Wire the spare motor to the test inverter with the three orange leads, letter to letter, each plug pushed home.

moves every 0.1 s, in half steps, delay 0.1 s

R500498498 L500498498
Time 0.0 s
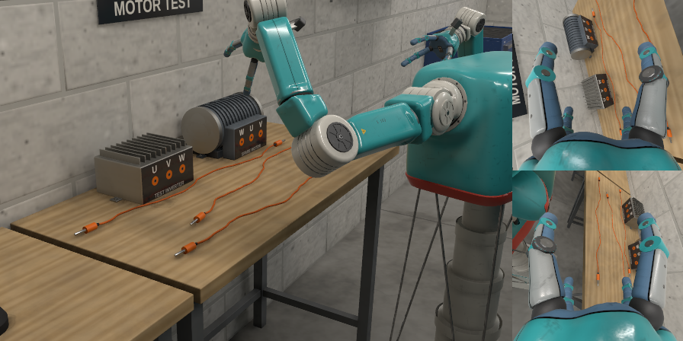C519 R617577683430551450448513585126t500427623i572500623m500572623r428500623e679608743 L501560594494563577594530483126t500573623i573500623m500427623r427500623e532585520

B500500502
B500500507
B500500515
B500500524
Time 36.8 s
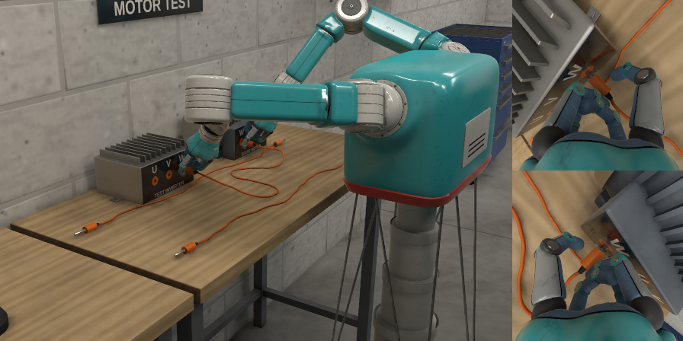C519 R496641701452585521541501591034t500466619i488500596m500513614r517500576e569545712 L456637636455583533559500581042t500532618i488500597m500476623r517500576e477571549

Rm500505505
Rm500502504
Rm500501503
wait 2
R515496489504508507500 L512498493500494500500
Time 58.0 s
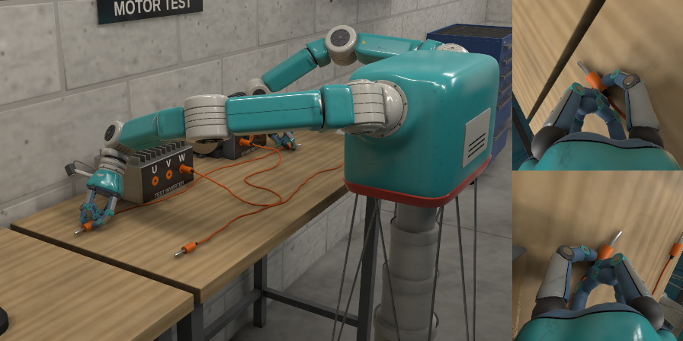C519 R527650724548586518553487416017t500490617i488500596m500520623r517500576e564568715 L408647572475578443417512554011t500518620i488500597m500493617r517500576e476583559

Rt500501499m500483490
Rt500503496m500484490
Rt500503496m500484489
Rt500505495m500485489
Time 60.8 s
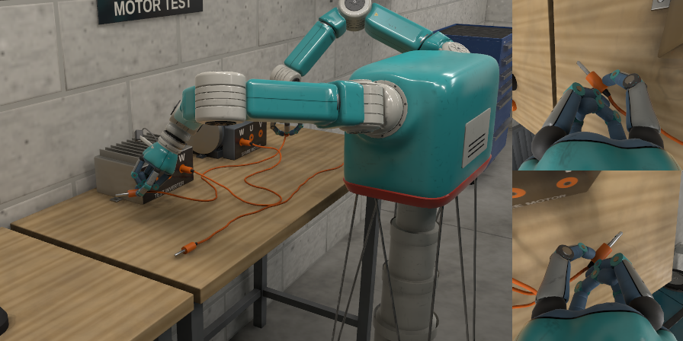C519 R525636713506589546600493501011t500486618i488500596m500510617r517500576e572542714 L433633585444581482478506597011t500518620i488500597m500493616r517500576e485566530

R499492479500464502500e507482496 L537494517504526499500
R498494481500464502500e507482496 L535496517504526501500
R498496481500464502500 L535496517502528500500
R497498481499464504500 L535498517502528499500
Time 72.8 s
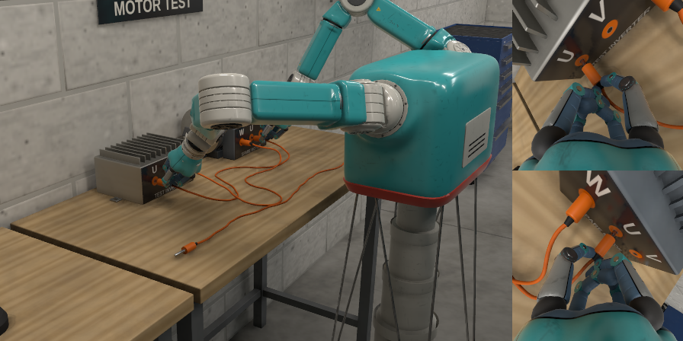C519 R508640709455585527552500585002t500487622i488500596m500502617r517500576e571533700 L446637609448579532553500585003t500514622i488500597m500498617r517500576e486566526

R493496504 L493496504
R484496506e498510510 L485496509
R479494511e498512516 L481496512
R471494516501500502500e499512514 L473498516
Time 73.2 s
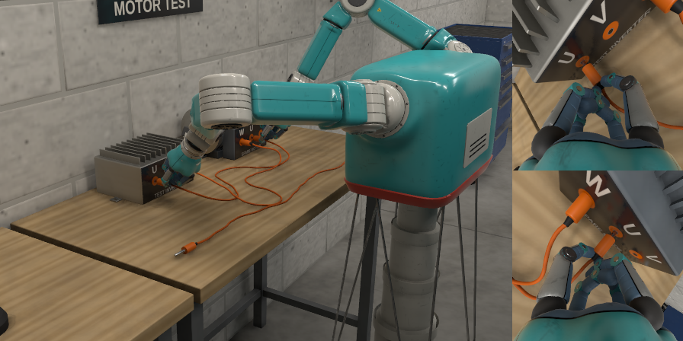C519 R508640709456586527552500586002t500486621i488500596m500501616r517500576e570534702 L445637610449579532553500585002t500514622i488500597m500499616r517500576e486567528

R464494520e499514514 L469498519
R459494523e498514516 L468498521e491498518
R459492523e498510510 L473498516
L480496514
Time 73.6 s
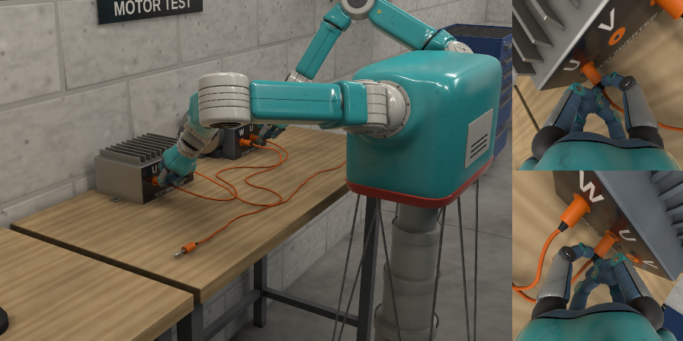C519 R506641711456586527552500586002t500486621i488500596m500501615r517500576e570536705 L443638611449580532553500585003t500515622i488500597m500499615r517500576e485566530

hold
hold
R472494514e498508508
R469496519e499514514
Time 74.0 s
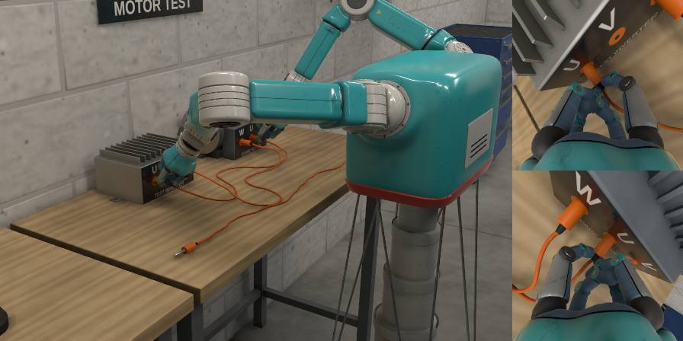C519 R506641711456586527551499586002t500486621i488500596m500502615r517500576e570536705 L443637611449580532553500585003t500515622i488500597m500499615r517500576e485566530

Re498512510
hold
hold
R474494514 L487496509
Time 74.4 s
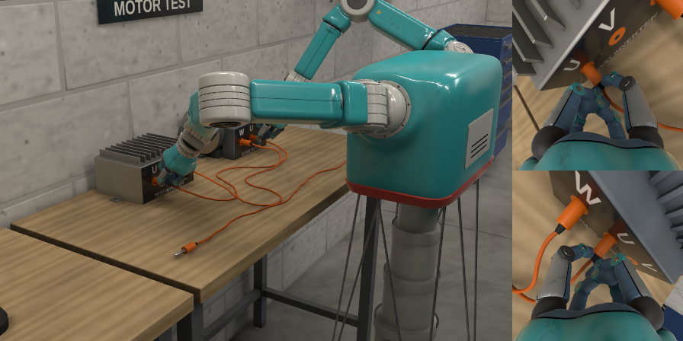C519 R506641711456586527551499586002t500486621i488500596m500501614r517500576e571537707 L443637611449580532553500585003t500515622i488500597m500499616r517500576e485566530

R481494510 L494496507
R486494507 L500498502
R493494502 L504498499
R498494500 L505498497
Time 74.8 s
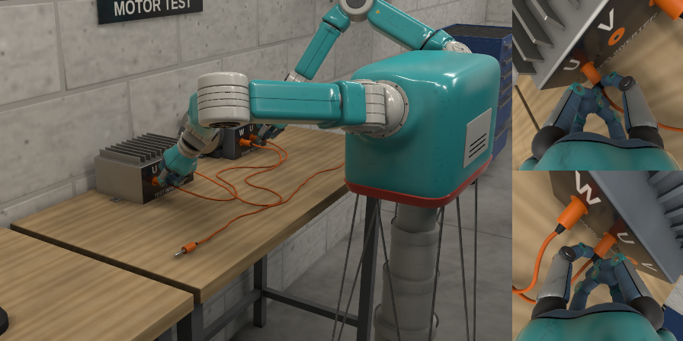C519 R506641711455585527551500586002t500486621i488500596m500501615r517500576e571536707 L443637611448579532553500585003t500515623i488500597m500499616r517500576e485566529

R503496497
R503496495 Lt500493496
Rm500488491
Rm500488490
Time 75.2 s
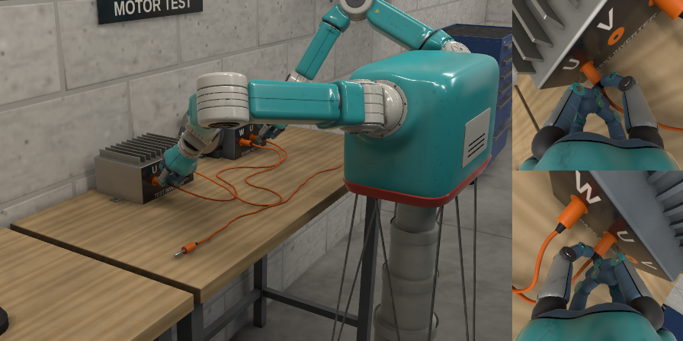C519 R506641711455585528552500585002t500486622i488500596m500501615r517500576e571536707 L443637611448579532553500585003t500515622i488500597m500499616r517500576e485566528

Rm500487489
Lt500504500m500491505
Lt500507500m500491500
Lt500506499
Lt500499498m500491500
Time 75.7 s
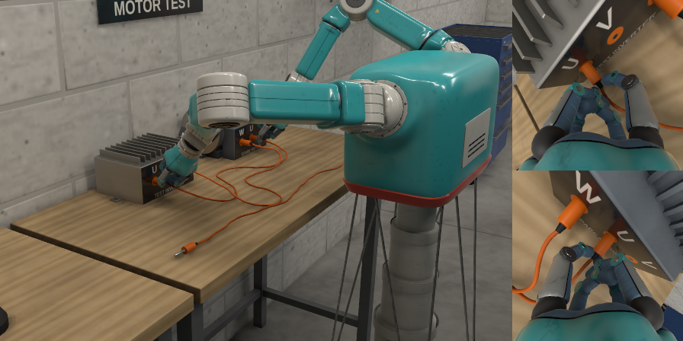C519 R506641711455585528552500585002t500485622i488500596m500501615r517500576e571536707 L443637611448579532553500585012t500519622i488500597m500493618r517500576e485566528

Lt500494498m500486505
Lt500493499m500484506
Lt500495499m500484505
Lt500498500
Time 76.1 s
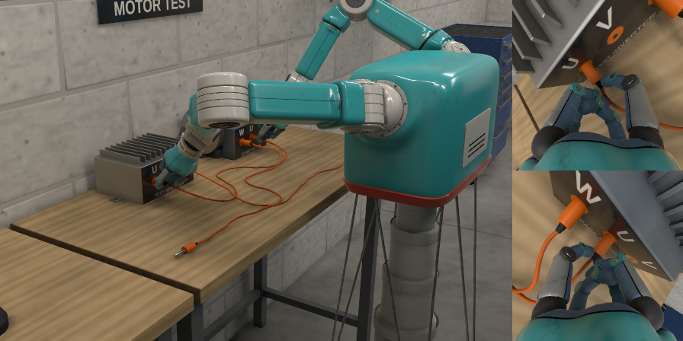C519 R506641711455585528552500585002t500486622i488500596m500501615r517500576e571536707 L443637611448579532553500585024t500514620i488500597m500477622r517500576e486566528

Lt500495496
Lt500494495m500497500
Lt500495495
L500496498t500496495
Lt500497496
Rt500494500m500507505 Lt500499496
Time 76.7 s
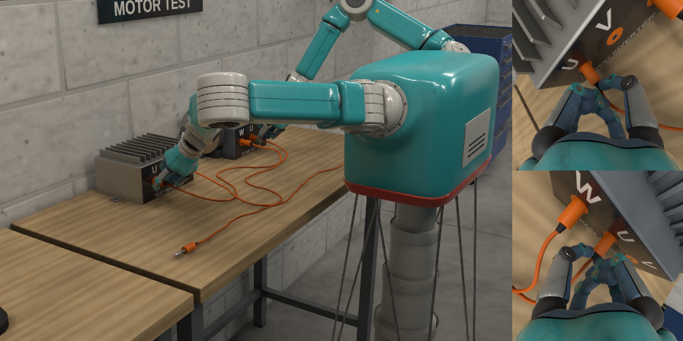C519 R506641711455585528552500585002t500486622i488500596m500501615r517500576e571536707 L443637611448579532553500585027t500511616i488500597m500471623r517500576e485566528

Rt500487498m500510502 Lt500499496
Rt500485500m500510502 Lt500498496
Rt500486499m500510502 Lt500496495
Rt500499499m500515505 Lt500493495
